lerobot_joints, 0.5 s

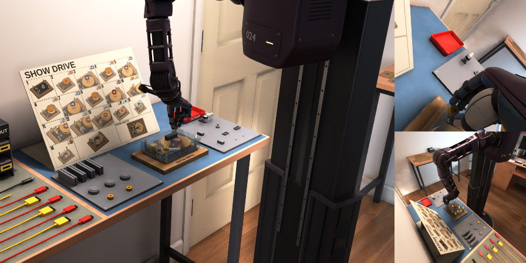R joints 36 81 -122 101 -124 49 20, 32 -465 75, 0 0 -100, -91 -41 0, 10, tips 12 25 105, 21 48 106, 6 49 106, -9 34 55, -18 33 50. Torso joints 915. Base. Camera 859 833 754, -52 -74 -41, -83 55 6
{"j1.pos": 36.3, "j2.pos": 81.3, "j3.pos": -121.9, "j4.pos": 100.6, "j5.pos": -123.8, "j6.pos": 49.5, "j7.pos": 20.0, "grip.pos": 13, "thumb_x.pos": 12.5, "thumb_y.pos": 25.5, "thumb_z.pos": 105.1, "index_x.pos": 20.7, "index_y.pos": 47.6, "index_z.pos": 105.9, "middle_x.pos": 5.6, "middle_y.pos": 49.1, "middle_z.pos": 105.6, "ring_x.pos": -8.7, "ring_y.pos": 33.8, "ring_z.pos": 55.1, "little_x.pos": -18.0, "little_y.pos": 32.6, "little_z.pos": 50.1, "t1.pos": 915.5, "forward.pos": 0.0, "left.pos": 0.0, "turn_left.pos": 0.0}

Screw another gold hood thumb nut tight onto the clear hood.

{"j1.pos": 33.8, "j2.pos": 82.5, "j3.pos": -116.9, "j4.pos": 87.6, "j5.pos": -78.1, "j6.pos": 43.1, "j7.pos": 9.0, "grip.pos": 0, "thumb_x.pos": 13.4, "thumb_y.pos": 37.5, "thumb_z.pos": 101.9, "index_x.pos": 19.1, "index_y.pos": 43.4, "index_z.pos": 104.0, "middle_x.pos": 4.7, "middle_y.pos": 45.9, "middle_z.pos": 103.4, "ring_x.pos": -8.6, "ring_y.pos": 33.8, "ring_z.pos": 50.9, "little_x.pos": -17.0, "little_y.pos": 32.6, "little_z.pos": 46.8, "t1.pos": 915.4, "forward.pos": -0.1, "left.pos": 0.0, "turn_left.pos": 0.0}
